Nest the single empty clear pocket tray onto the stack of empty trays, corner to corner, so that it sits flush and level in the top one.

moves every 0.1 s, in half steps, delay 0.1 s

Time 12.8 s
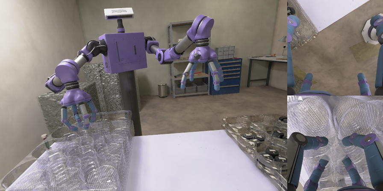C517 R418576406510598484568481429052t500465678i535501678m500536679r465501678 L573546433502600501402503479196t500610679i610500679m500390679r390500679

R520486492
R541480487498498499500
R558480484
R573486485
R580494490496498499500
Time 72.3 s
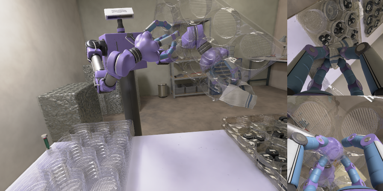C517 R532485420583466544545495411049t500465677i533501677m498534677r464498679 L593543407550582471585462538008t500515674i509499671m503488673r489500672

L490486505
L490486505
L492488506502498494500
L492488504
L493490502
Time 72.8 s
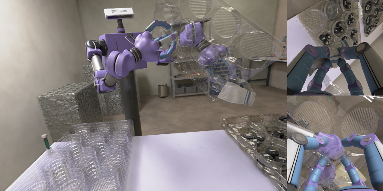C517 R532486420583466544545495411049t500465677i533500677m499534678r464499678 L592540408550582471584462538008t500516674i509500671m503488673r489501672

Rt499507498i490496496r514506494 L496494501t500479486
Rt499507498i488500495m501489496r512503495
hold
Lr528499479
hold
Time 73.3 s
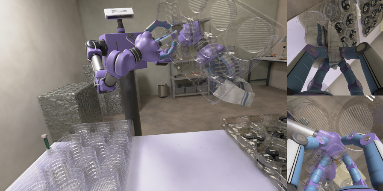C517 R532486420584467544545494411049t500465678i535498679m503534677r466501677 L591539409552581472583460538008t500516675i509500671m503488673r489501672

hold
Rt499507497i488500495m501489496r513503494 Lm497529478
R499498502499498497500
hold
hold
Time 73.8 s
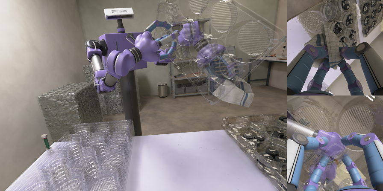C517 R532486420583467544545494411049t500465678i535499678m502534677r466500677 L591539409552581472583460538008t500516675i509500671m503488673r489501672

hold
hold
hold
hold
Rt499507497i489500495m502489496r514503494
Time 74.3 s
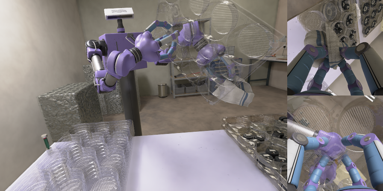C517 R532486420583467545545494411049t500465678i534499678m501534677r466500677 L591539409552581472583460538008t500516675i509500671m503488673r489501672

hold
hold
hold
hold
hold
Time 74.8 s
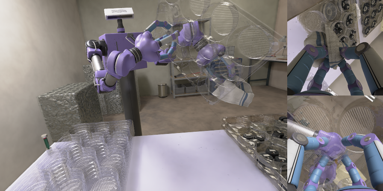C517 R532486420583467545545494411049t500465678i534499678m501534677r465500678 L591539409552581472583460538008t500516675i509500671m503488673r489501672

hold
hold
hold
hold
hold
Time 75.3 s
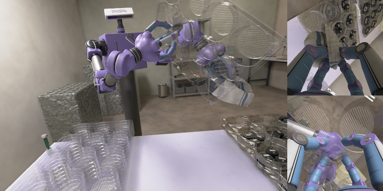C517 R532486420583467545545494411049t500465678i534499678m501534677r465500678 L591539409552581472583460538008t500516675i509500671m503488673r489501672

hold
Ri489500495m501489496
hold
R500500500
R496502499494502500500
R490504499491504501500
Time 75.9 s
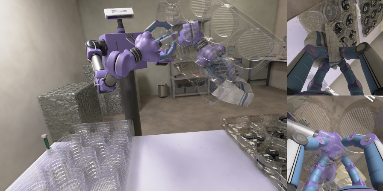C517 R532486420583468544545493411049t500466678i534500678m499534677r465499678 L591539409552581472583460538008t500516675i509500671m503488673r489501672

R480506502485506505500
R472510501480506508500t499507497i490499496m503489496r514505494
R464514500475508510500
R460518499473510512500
R460520501472510513500
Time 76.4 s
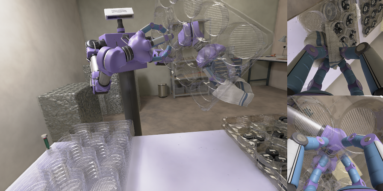C517 R524490420589483543539482410049t500466678i533500678m499534678r465499678 L591539409552581472583460538008t500516675i509500671m503488673r489501672

R461520501471510515500
R462520499471510515500
R462522499471510515500
R462524499473510516500
R462524499473508516500t499507497i490498496m504488495r515506493
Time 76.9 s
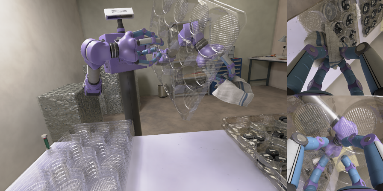C517 R514498420594506535535465413049t500466678i533501678m499534678r465500678 L591539409552581472583460538008t500516675i509500671m503488673r489501672

R462522499473508518500
R462526499473508518500 L498500499
R462526499474508519500 L496502499497502501500
R462524499474508519500 L491506495496504505500
R463524498474508519500 L486512491493508513500
